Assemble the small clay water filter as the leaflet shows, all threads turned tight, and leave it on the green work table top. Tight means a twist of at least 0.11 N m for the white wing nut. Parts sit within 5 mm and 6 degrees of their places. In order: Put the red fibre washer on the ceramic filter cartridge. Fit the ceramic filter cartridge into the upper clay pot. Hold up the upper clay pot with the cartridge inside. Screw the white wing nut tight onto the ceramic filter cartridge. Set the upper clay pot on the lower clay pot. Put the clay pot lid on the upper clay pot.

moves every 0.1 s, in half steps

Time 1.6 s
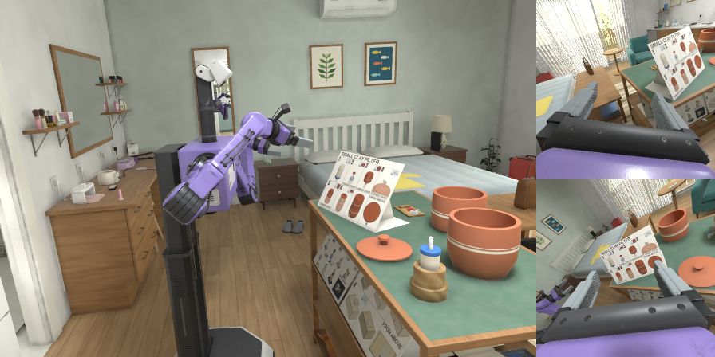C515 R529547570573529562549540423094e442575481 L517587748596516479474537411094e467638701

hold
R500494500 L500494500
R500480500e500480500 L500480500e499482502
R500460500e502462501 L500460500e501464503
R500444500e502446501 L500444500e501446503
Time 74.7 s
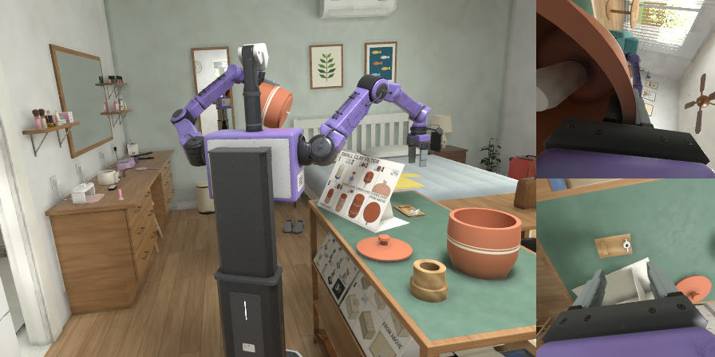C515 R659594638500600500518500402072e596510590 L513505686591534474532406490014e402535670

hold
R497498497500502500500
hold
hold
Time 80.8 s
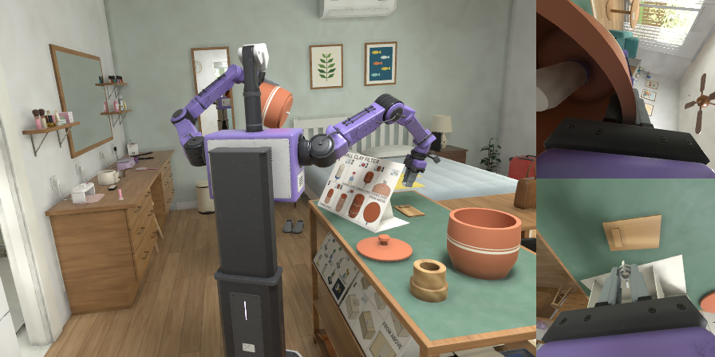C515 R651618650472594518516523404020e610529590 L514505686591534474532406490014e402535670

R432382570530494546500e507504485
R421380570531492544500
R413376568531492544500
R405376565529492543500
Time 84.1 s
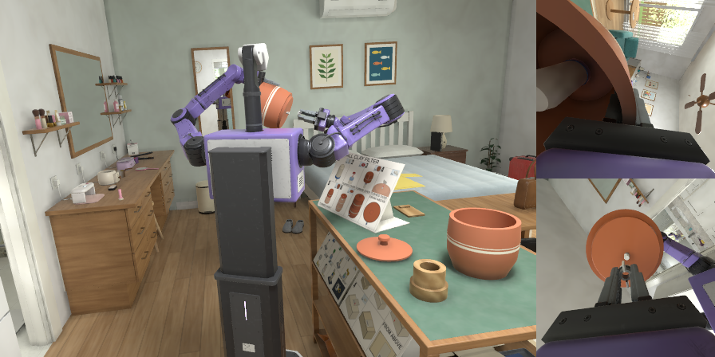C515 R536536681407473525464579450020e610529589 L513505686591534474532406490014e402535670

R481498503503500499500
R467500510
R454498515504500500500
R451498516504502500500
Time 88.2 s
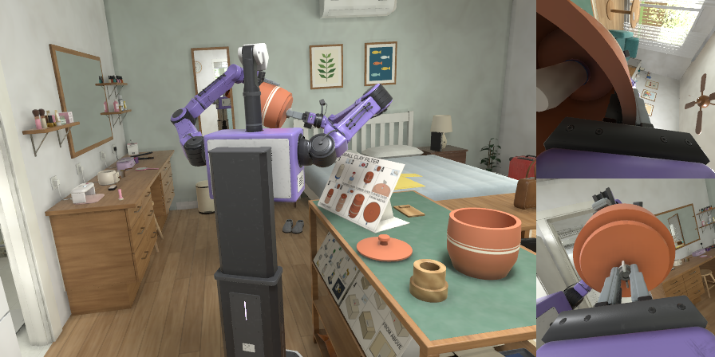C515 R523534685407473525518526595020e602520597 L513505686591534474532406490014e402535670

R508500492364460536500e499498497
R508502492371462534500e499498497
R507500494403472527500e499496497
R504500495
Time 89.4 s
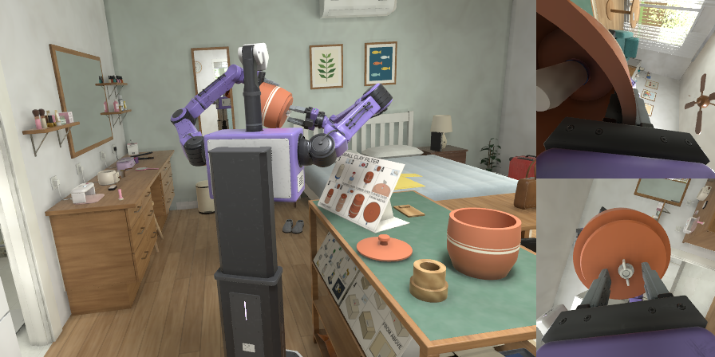C515 R524535685407473525488586549055e602520597 L513505686591534474532406490014e402535670

R488494497582524478500
R491496496617534469500e498500504
R495496496634538465500e499500502
R498498495639540463500
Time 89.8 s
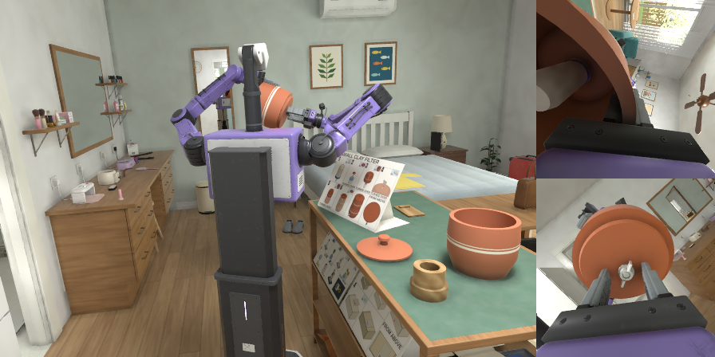C515 R523534685407473525509548587055e601520597 L513505686591534474532406490014e402535670

R500498496642542462500
R500498496643542463500e503504499
R500498496644542461500
R498498495644542461500
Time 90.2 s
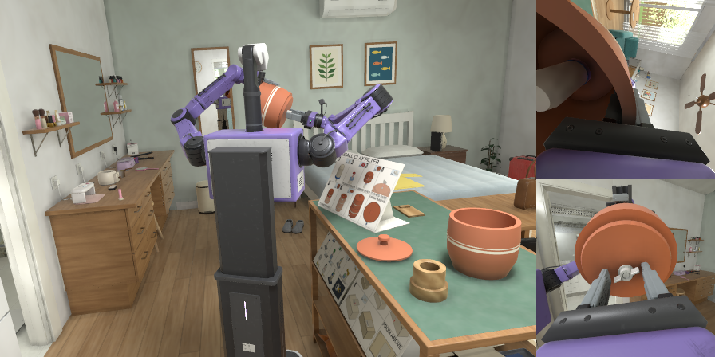C515 R523534685407473525532475592055e602520597 L513505686591534474532406490014e402535670

R498498495644542461500e502502501
R498498495644542461500
R500498496644542461500
R500498496644542461500e502504501
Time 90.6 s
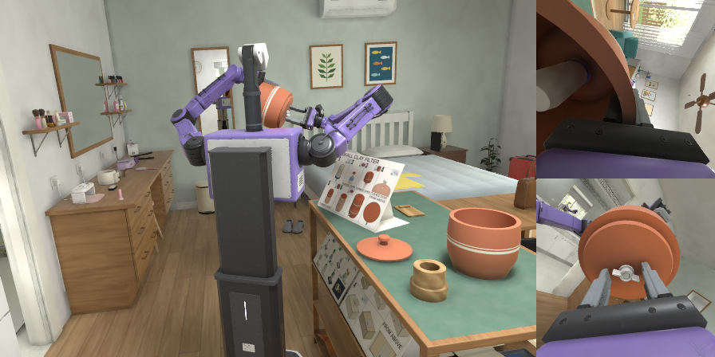C515 R523534685407473525536417542055e602521597 L513505686591534474532406490014e402535670

R500498496642542461500
R500498496642542461500
R498498495636540464500
R498498495603528471500
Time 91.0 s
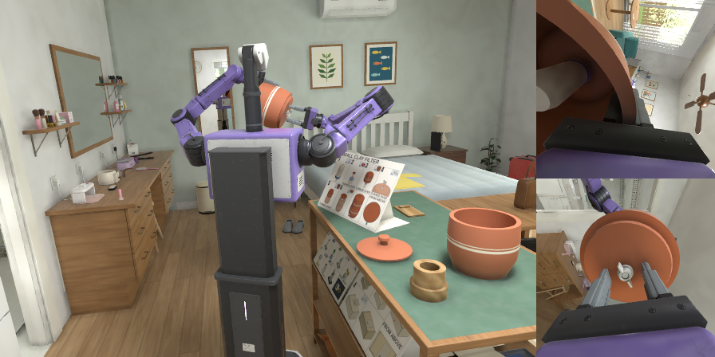C515 R523534685407473525519407469055e603522597 L513505686591534474532406490014e402535670

R498498495563518482500
Re497496501
hold
hold
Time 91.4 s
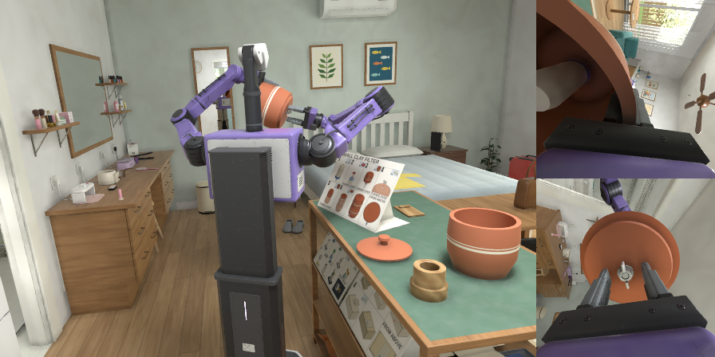C515 R523534685407473525512413451055e603522597 L514505686591534474532406490014e402535670

R498498495502500501500
hold
R500498496
R500498496500500500460
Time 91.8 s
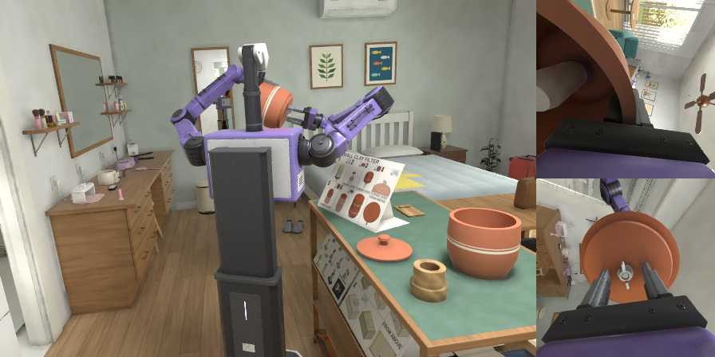C515 R523534685407473525512414451050e603522597 L513505686591534474532406490014e402535670

R502498496497498501460
R503498497497498501466
R502498496497498501500
R504500495498500504500
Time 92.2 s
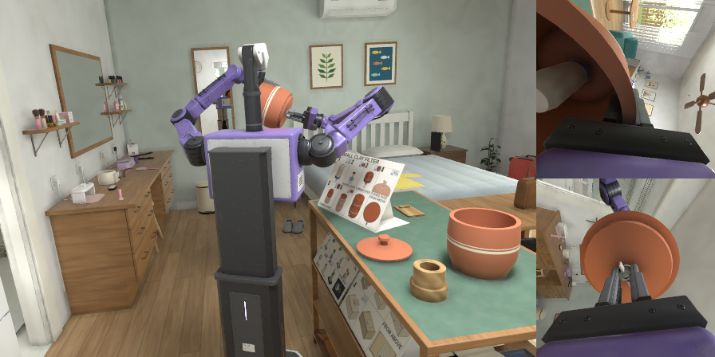C515 R523534685407473524513413452019e603522597 L514505686591533475532406490014e402535670

R510504491502500514500
R517510490500498529500
R517510490468484538500
R516508494427470540500
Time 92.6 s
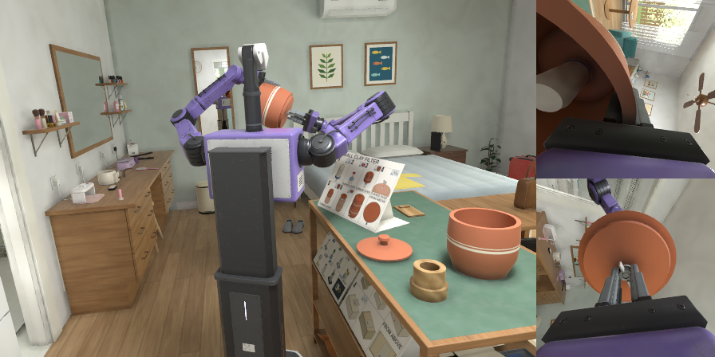C515 R525535685411462523526413458019e605527599 L514505686591532474531405490014e402535670

R511504496392454537500e505512504
R507502494374444536500
R503502493367440537500
R503502493365438538500e500500500
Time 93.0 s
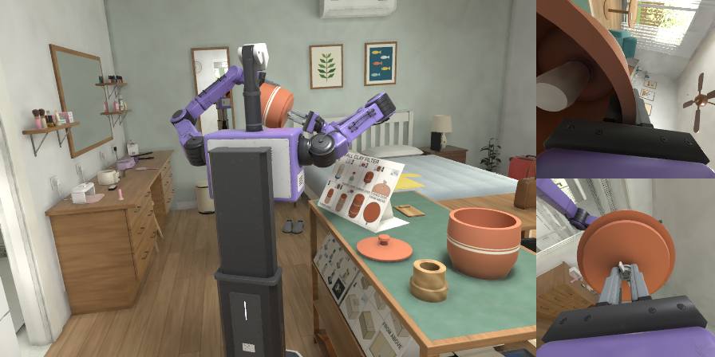C515 R525536685411460524545414523019e606528600 L514505686591532474530405490014e402536670

R504502495363438537500e498498499
R506502496363438537500
R506502496363438537500
R506502496363438537500
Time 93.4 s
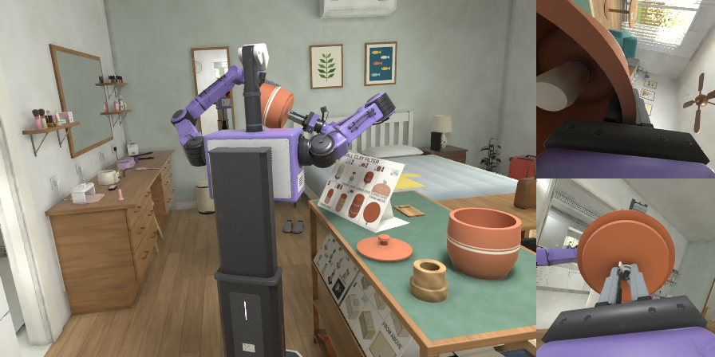C515 R525536685411460523540461583019e606528600 L514505686591532474531405490014e402536670

R504502495363438537500e500500500
R504502495363438537500
R504502495363438537500
R504502495363438537500
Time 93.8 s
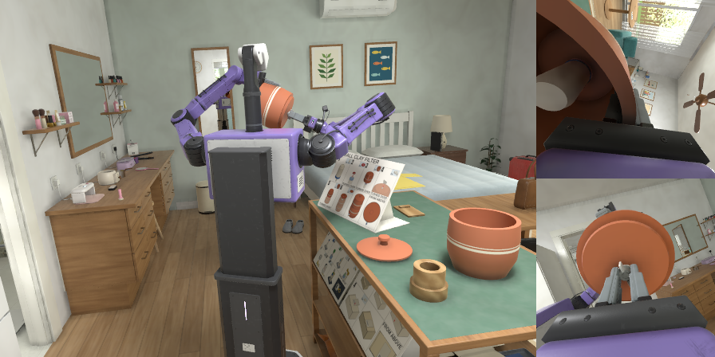C515 R525536685412460523511531595019e605528600 L514505686591532474531405490014e402536670

R504502495363436537500e501498498
R505502494369440534500
R505502494401454526500
hold
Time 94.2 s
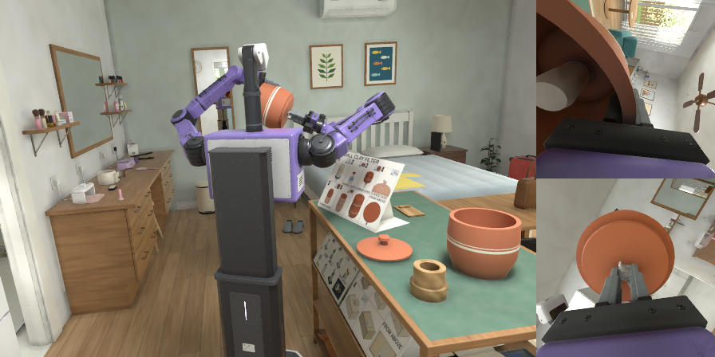C515 R525536685412460523479579558019e605527600 L514505686591532474531405490014e402536670

hold
hold
hold
hold
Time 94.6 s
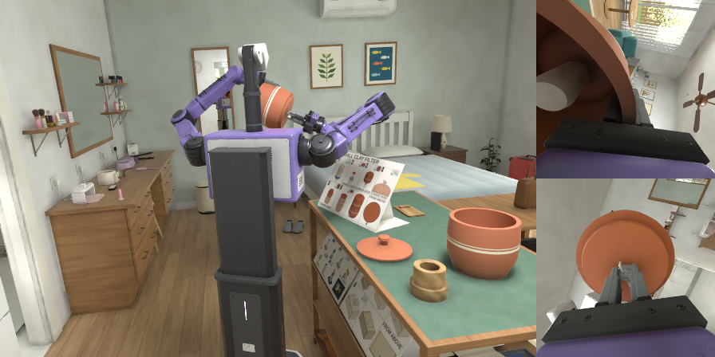C515 R525536685412460524476583551019e605527600 L514505686591532474531405490014e402536670

R500498496497500492536
R495494498502502481500
R487490499533514466500
R483488499572528456500
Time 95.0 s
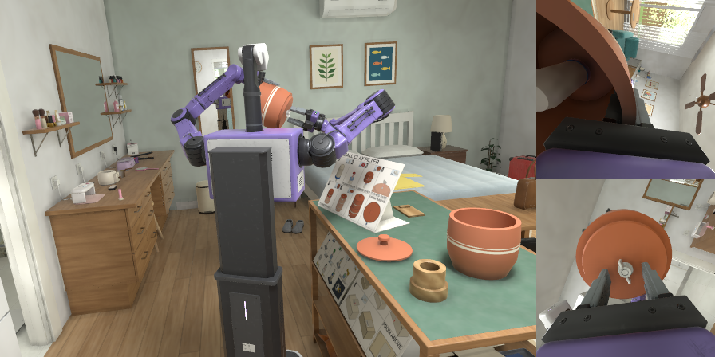C515 R524535685409467524485582556055e605525599 L513505686591533474532406490014e402535670

R486492498609538452500e487474490
R493494497630542455500e494486495
R497496497639542459500e497494497
R500496496642542461500
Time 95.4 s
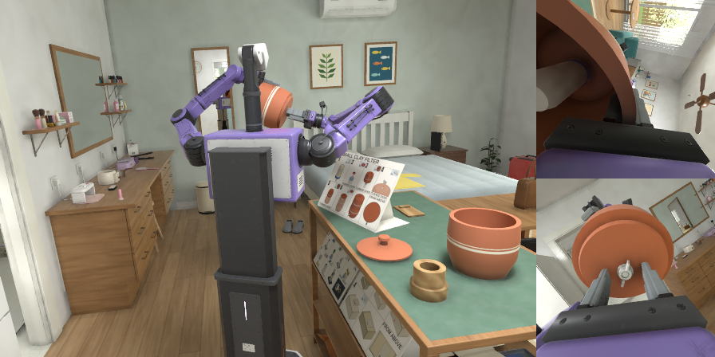C515 R523534686407473525515532593055e603522597 L513505686591534474532406490014e402535670

R500498496643542463500
R498498495643542463500
R498498495643542463500e504506500
R498498495642542461500
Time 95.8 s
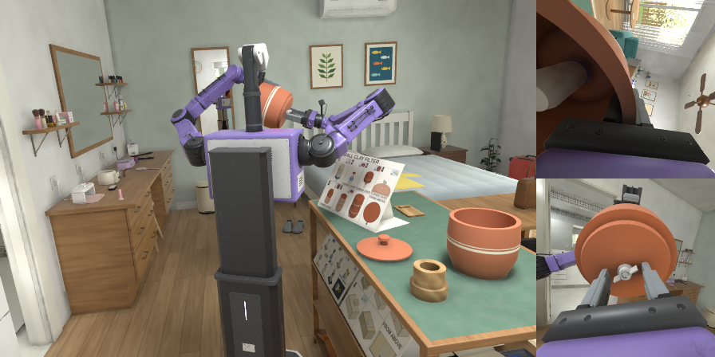C515 R523534686407472525535459584055e604524597 L513505686591534474532406490014e402535670

R498498495642542461500
R498498495642542461500
R500498496644542461500
R500498496644542461500e506510501
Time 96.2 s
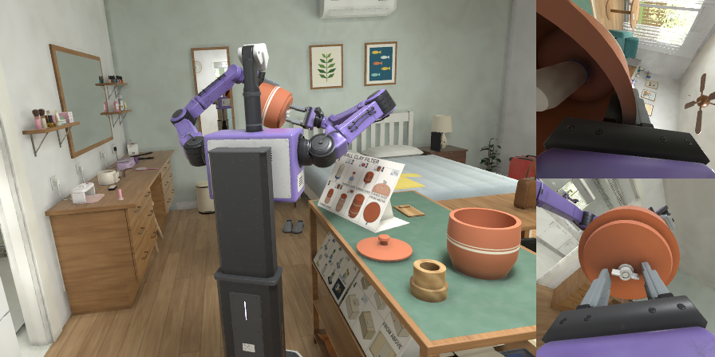C515 R523535685407473525533409526055e605525597 L513505686591534474532406490014e402535670

R500498496644542461500
R500498496637540463500
R498498495603530471500
R498498495563518482500
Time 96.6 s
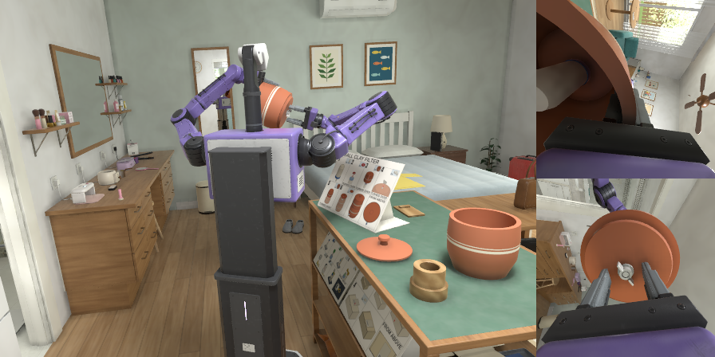C515 R523535686407473525515410460055e606526597 L513505686591534474532406490014e402535670

hold
hold
R500498496
hold
R500498496504500500460
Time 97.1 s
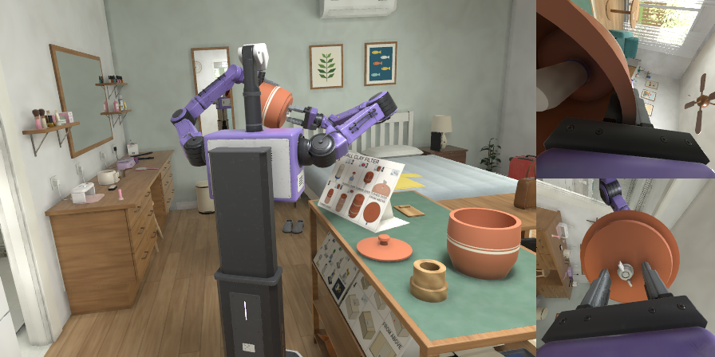C515 R523534686407473525512413453055e606527597 L513505686591534474532406490014e402535670

R500498496527508494460
R500498496547514488460e500500500
R500498496547514488480
R501500494534510493500
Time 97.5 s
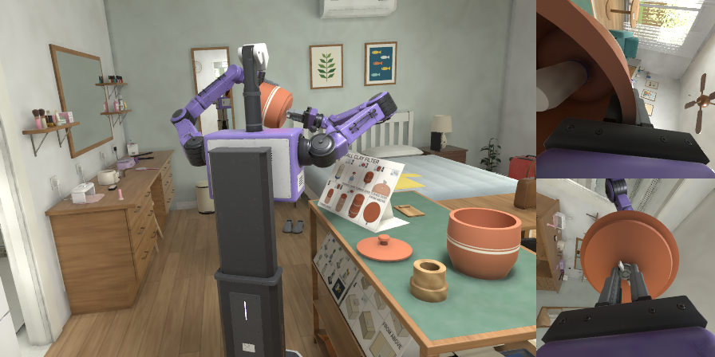C515 R523534686407473525507421439019e606527597 L513505686591534474532406490014e402535670

R508504492521506512500
R516508489507500527500
R517510490470486539500
R514508493427468540500
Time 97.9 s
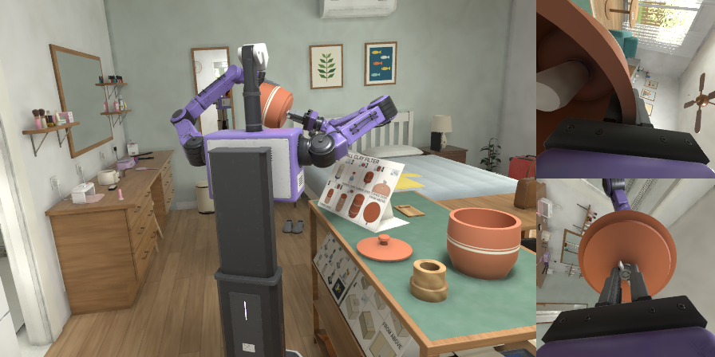C515 R524535685410463524513426434019e608531599 L514505686591533474531405490014e402535670

R509506495392452537500
R504502495374442536500e497496501
R502500495367438537500
R503500493366438536500
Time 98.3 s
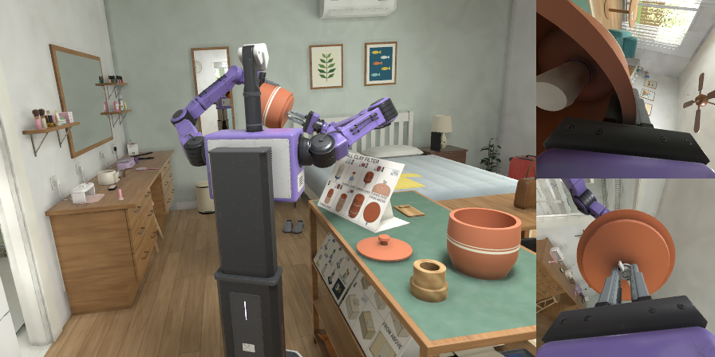C515 R525536685412460524539408489019e608532599 L514505686591532474531405490014e402536670

R502500495363436537500
R504502495363436537500
R504502495363436537500e497494501
R504500495363436537500
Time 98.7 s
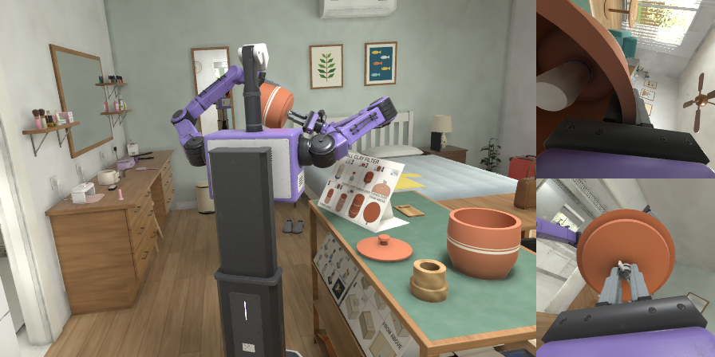C515 R525536685412460523546435561019e608532600 L514505686591532474531405490014e402536670

R502500495363438537500
R502500495361438537500
R504500495363438537500
R505500494363436537500e498494499
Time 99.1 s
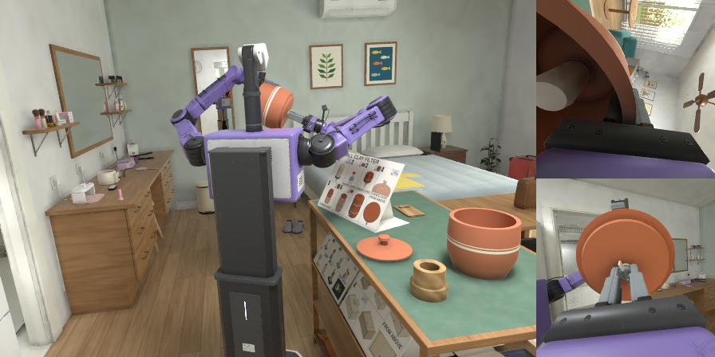C515 R524536685412460524526499597019e607531600 L514505686591532474531405490014e402535670

R505500494363436537500
R504500495368440535500
R504500495401454526500
R504500495438472516500
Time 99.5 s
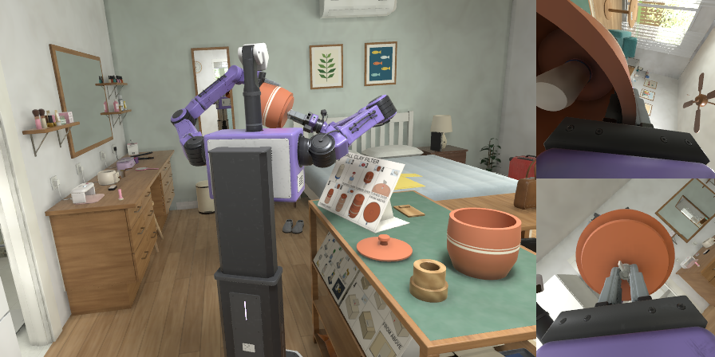C515 R525536685412460523493562578019e607530600 L514505686591532474531405490014e402535670

hold
hold
R504502495
hold
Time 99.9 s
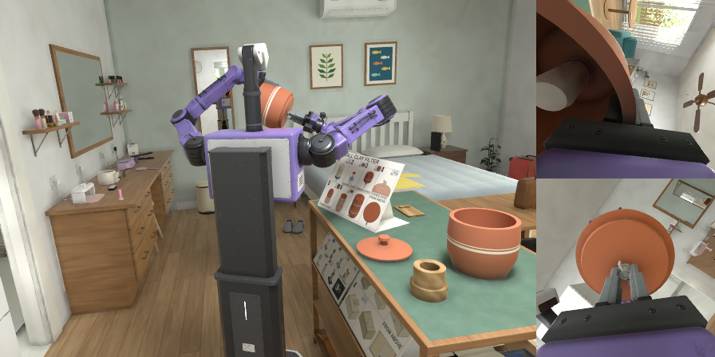C515 R525535685411460523486570570019e607530600 L514505686591532474530405490014e402535670

R502500495498500499536
R499498497496500494500
R495494498503502484500
R486490498535514472500
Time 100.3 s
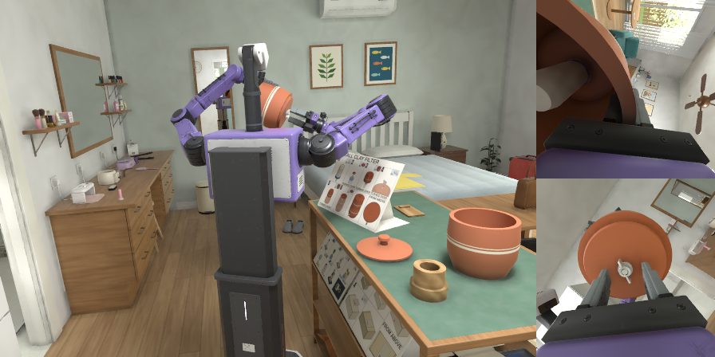C515 R525536685411462524488572569055e607529599 L513505686590534474533406490014e402535670

R486490498575528459500e487470490
R488492497609540457500e492480492
R493494497629546457500e496490494
R495496496636546460500e502500496
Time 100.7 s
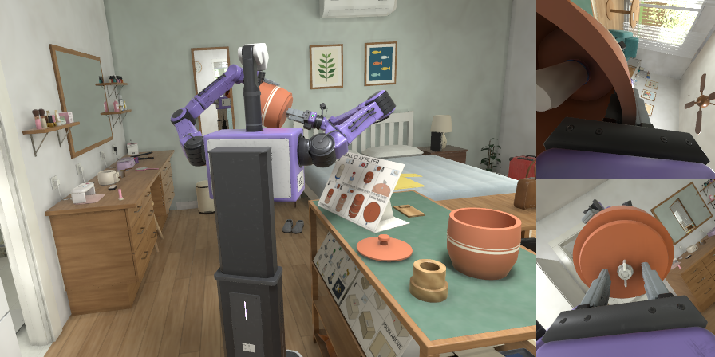C515 R523535685408470524513536592055e605526598 L513505686591534474532406490014e402535670

R498498495640546462500
R500498496642544462500
R500498496642544461500
R500498496644544461500
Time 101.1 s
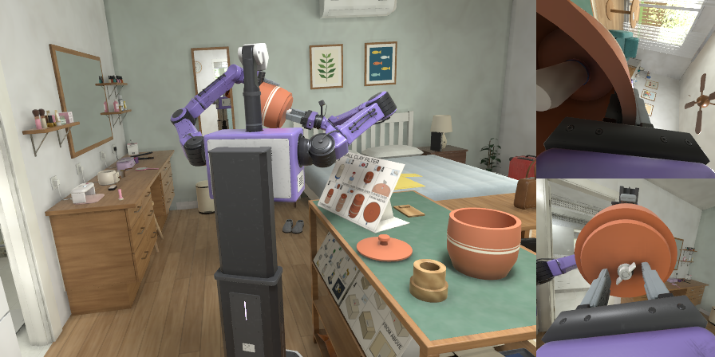C515 R523535686408471525535464587055e606527598 L513505686591534474532406490014e402535670

R500498496644546461500e505510498
R500498496643546463500
R498496495643546463500
R498496495642544462500
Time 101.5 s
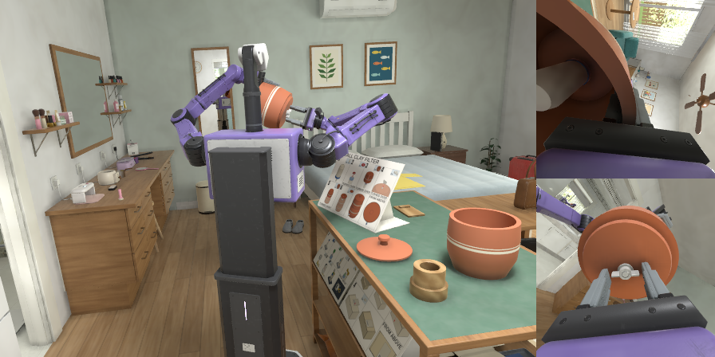C515 R523535686408470525536412530055e607529598 L513505686591534474532406490014e402535670

R498498495642544461500
R500500496642544461500e506510501
R500498496636544464500
R500498496602532473500
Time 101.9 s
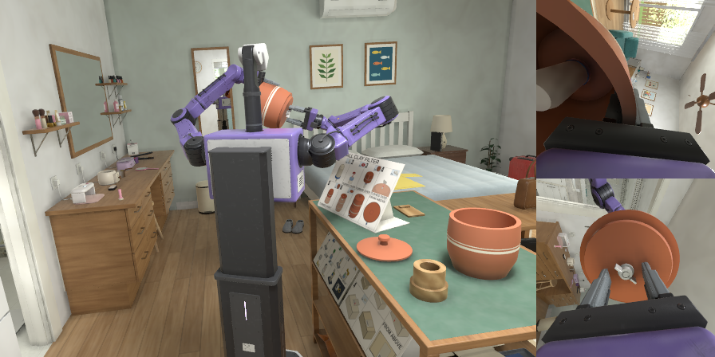C515 R523535686407471524516412456055e608531598 L514505686591534474532406490014e402535670

R498498495562520484500
hold
hold
hold
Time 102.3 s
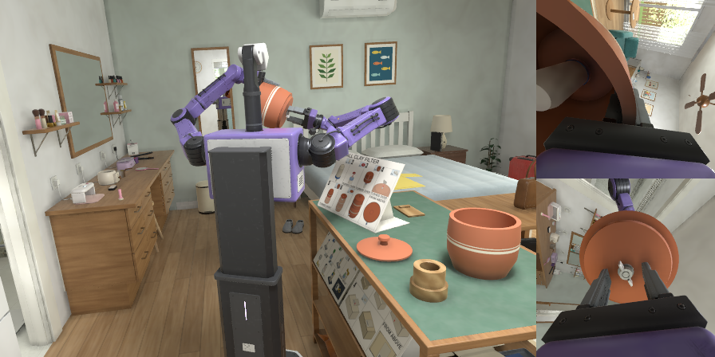C515 R523535686408471525506426433055e609532598 L513505686591534474532406490014e402535670

hold
R501498494527508493460
R501498494548516486460
R501498494550516487460
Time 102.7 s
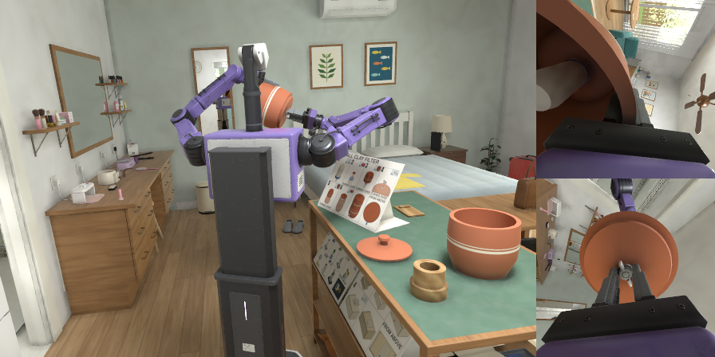C515 R523535685408471524502432427020e609532597 L513505686591534474532406490014e402535670

R501498494534512493500
R508502492520506509500
R513508490505500522500
R515508491469486534500
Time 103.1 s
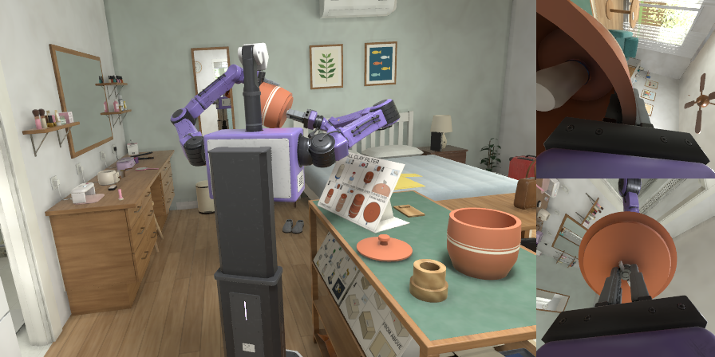C515 R523535685409467524499444417019e610534598 L514505686591533474531406490014e402535670

R512506492426468537500
R507504494392452537500e499500502
R504502495374442536500e495490502
R502500495367440537500
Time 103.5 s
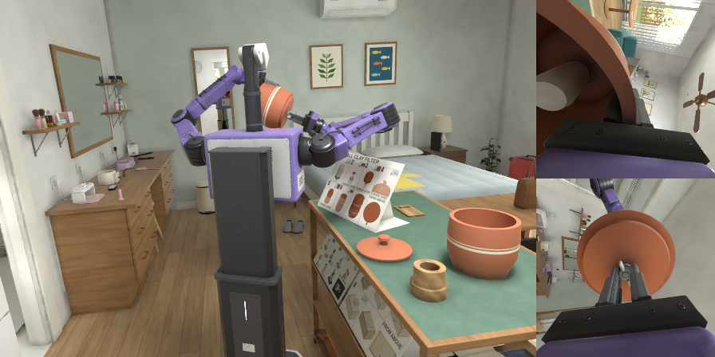C515 R525536685412460524524417449019e610536599 L514505686591532474531405490014e402535670

R502500495366438536500
R502500495363438537500
R504502495363436537500
R504502495361436537500e496490500
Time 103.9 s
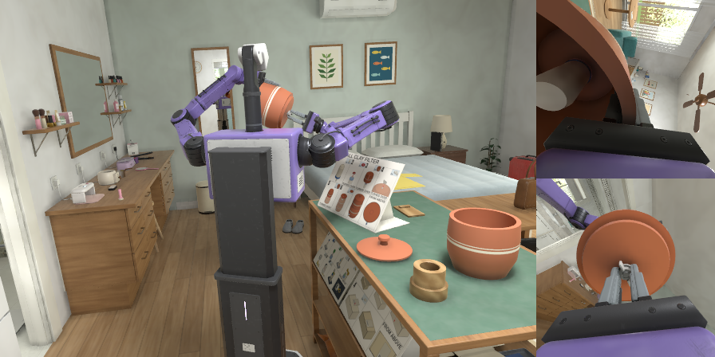C515 R524535685412460524545413522019e610535599 L514505686591532474531405490014e402535670

R504500495363436537500
R502500495363438537500
R502500495363438537500
R502500495361438537500
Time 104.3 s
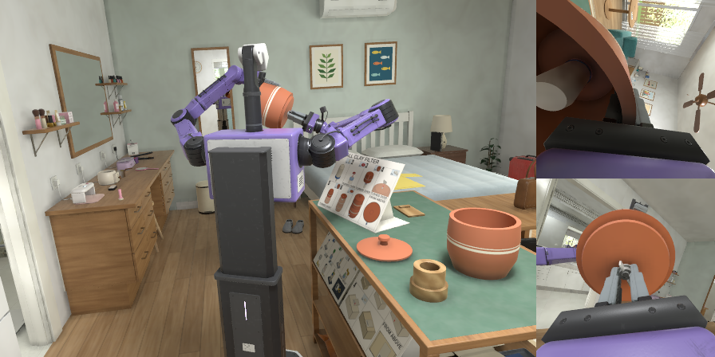C515 R524535685412460524540460582019e609534599 L514505686591532474531405490014e402535670

R502500495361436537500e496490500
R504502495363436537500
R504502495368440535500
R502500495401454526500
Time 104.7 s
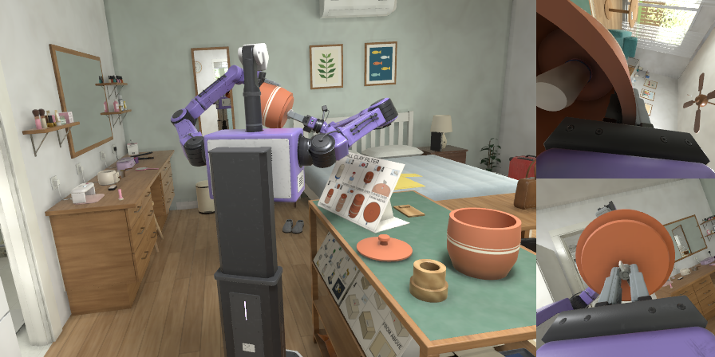C515 R524535685412460524512530595019e608532599 L514505686591532474531405490014e402535670

R502500495438472516500
hold
hold
hold
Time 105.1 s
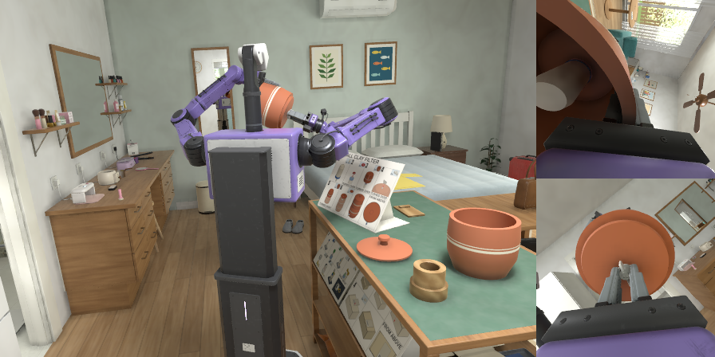C515 R524535685412460524498554584019e608532599 L514505686591532474531405490014e402535670

hold
R500498496498500495536
R495496498503502488500
R490492498536516474500
